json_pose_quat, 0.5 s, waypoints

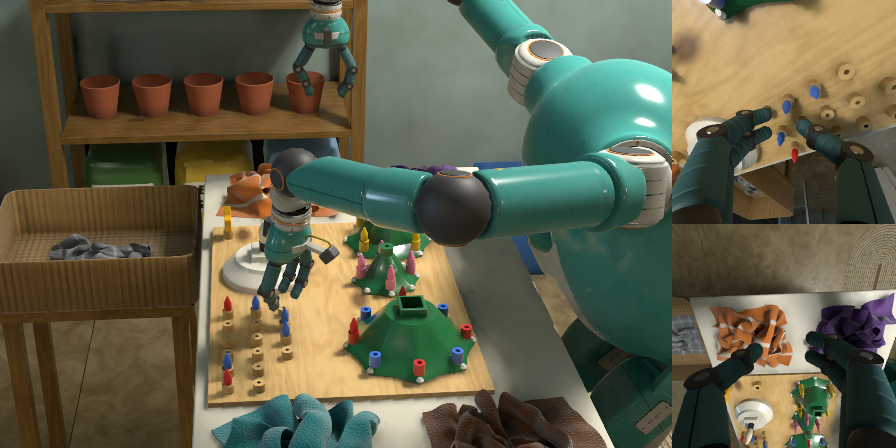R 462 -443 964, 0 0 -100, -100 -1 0, 47, tips 0 -32 145, 12 32 147, -12 31 147. L 576 113 832, 9 -18 -98, 59 80 -9, 26, tips 0 22 145, 12 -21 147, -12 -21 146. Base. Camera 631 1543 1714, -9 -88 -47, -100 9 1
{"right": {"position": [0.462, -0.443, 0.964], "rotation": [0.001, 0.710, -0.704, 0.001], "gripper": 0.047, "thumb": [0.000, -0.032, 0.145], "index": [0.012, 0.032, 0.147], "middle": [-0.012, 0.031, 0.147]}, "left": {"position": [0.576, 0.113, 0.832], "rotation": [0.070, 0.307, 0.947, -0.072], "gripper": 0.026, "thumb": [0.000, 0.022, 0.145], "index": [0.012, -0.021, 0.147], "middle": [-0.012, -0.021, 0.146]}, "base": [0.000, 0.000, 0.000]}

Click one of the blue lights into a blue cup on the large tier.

{"right": {"position": [0.462, -0.444, 0.964], "middle": [-0.012, 0.031, 0.146]}, "left": {"position": [0.577, 0.113, 0.825], "rotation": [0.072, 0.303, 0.948, -0.068], "gripper": 0.025, "thumb": [0.000, 0.020, 0.145], "index": [0.012, -0.018, 0.147], "middle": [-0.012, -0.019, 0.146]}}
